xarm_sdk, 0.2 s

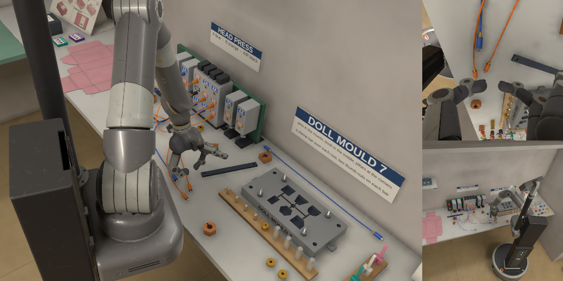R 324 340 83, 14 -18 -97, 96 27 9, 21, tips 0 -23 158, 30 125 157, 0 21 160, -30 125 157. Base. Camera -22 -604 1107, 30 69 -66, 94 -35 6
arm.set_servo_cartesian([324.1, 339.8, 82.6, 174.5, 11.9, 104.3])
arm.set_gripper_position(117)
arm.move_thumb(0.0, -23.3, 158.0)
arm.move_index(30.3, 124.6, 157.0)
arm.move_middle(0.0, 21.0, 160.0)
arm.move_ring(-30.3, 125.0, 156.7)
base.move(0.0, 0.0, 0.0)

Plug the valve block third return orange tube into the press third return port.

arm.set_servo_cartesian([323.4, 340.8, 65.5, 175.1, 11.7, 104.4])
arm.set_gripper_position(119)
arm.move_thumb(0.0, -23.5, 157.3)
arm.move_index(30.3, 124.5, 157.0)
arm.move_middle(0.0, 21.3, 160.4)
arm.move_ring(-30.3, 125.0, 156.8)
base.move(-0.1, 0.0, 0.0)
